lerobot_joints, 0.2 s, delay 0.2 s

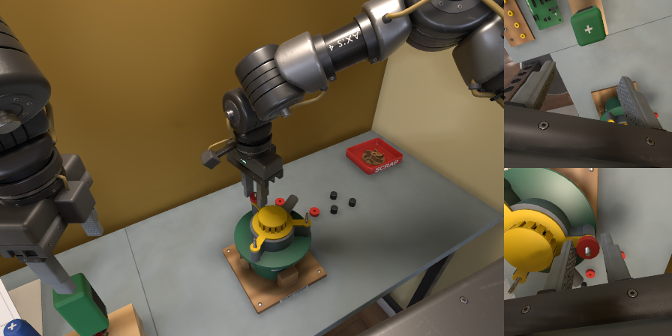R joints 129 -13 -125 85 -48 41 -95, 504 51 960, 0 0 -100, 96 29 0, 31. L joints 157 45 -129 123 -80 44 40, 386 346 1094, 0 0 -100, 90 -43 0, 74. Torso joints 627. Camera 70 231 1432, 71 -29 -65, -41 -91 -4
{"right_j1.pos": 128.6, "right_j2.pos": -12.6, "right_j3.pos": -125.1, "right_j4.pos": 85.4, "right_j5.pos": -47.8, "right_j6.pos": 40.6, "right_j7.pos": -95.5, "right_grip.pos": 28, "left_j1.pos": 157.4, "left_j2.pos": 45.3, "left_j3.pos": -128.7, "left_j4.pos": 123.2, "left_j5.pos": -79.6, "left_j6.pos": 43.9, "left_j7.pos": 40.3, "left_grip.pos": 67, "t1.pos": 626.9}

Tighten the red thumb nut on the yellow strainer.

{"right_j1.pos": 130.2, "right_j2.pos": -13.2, "right_j3.pos": -127.9, "right_j4.pos": 86.2, "right_j5.pos": -43.3, "right_j6.pos": 41.6, "right_j7.pos": -148.1, "right_grip.pos": 28, "left_j1.pos": 157.5, "left_j2.pos": 45.2, "left_j3.pos": -128.7, "left_j4.pos": 123.1, "left_j5.pos": -79.7, "left_j6.pos": 44.0, "left_j7.pos": 40.2, "left_grip.pos": 67, "t1.pos": 625.9}
